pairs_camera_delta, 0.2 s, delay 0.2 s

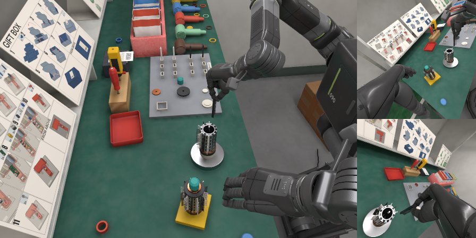R 113 -70 850, -3 63 78, -74 -53 40, 0, tips 15 38 124, 17 51 125, 6 45 62, -10 42 56, -22 42 51. L 161 153 539, 12 54 83, 89 31 -33, 96, tips 15 12 123, 21 -106 124, 4 -106 125, -13 -107 122, -28 -104 102. Base. Camera 840, -3 -67 -74

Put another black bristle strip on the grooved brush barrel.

R: position x=+0 y=+13 z=-12 rotation rx=-0.1 ry=+0.6 rz=+1.1 thumb thumb_x=+1 thumb_y=+12 thumb_z=-4 index index_x=+2 index_y=-12 index_z=-5 middle middle_x=+0 middle_y=-1 middle_z=+0 ring ring_x=+0 ring_y=+0 ring_z=+0 little little_x=+1 little_y=-1 little_z=+1 | L: position x=+0 y=-1 z=+0 | base forward=+0 left=+0 turn_left=+0.0
